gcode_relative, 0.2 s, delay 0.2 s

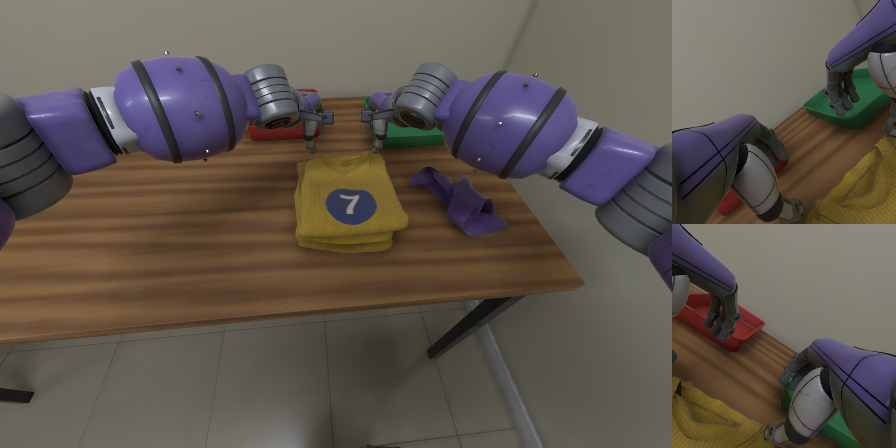R 710 -85 97, 26 10 -96, 96 11 27, 52, tips 15 13 125, 21 80 125, 4 81 126, -13 81 121. L 708 47 98, 26 -10 -96, -95 14 -28, 52, tips 15 -14 124, 21 -80 125, 4 -80 125, -13 -81 122. Base. Head 0 52. Camera 185 0 437, 62 0 -78, 0 -100 0

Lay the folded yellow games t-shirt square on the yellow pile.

T1 G91 G1 X-1.3 Y-2.2 Z9.9 A-0.2 B1.3 C1.0 S50.3
T1 M100 (thumb) -0.1 1.3 0.0
T1 M100 (index) 0.0 -1.2 0.0
T1 M100 (middle) 0.0 -1.1 0.0
T1 M100 (ring) 0.0 -1.2 0.0
T2 G91 G1 X-1.4 Y1.3 Z10.2 A0.0 B1.2 C-0.4 S51.9
T2 M100 (ring) 0.0 1.2 0.0
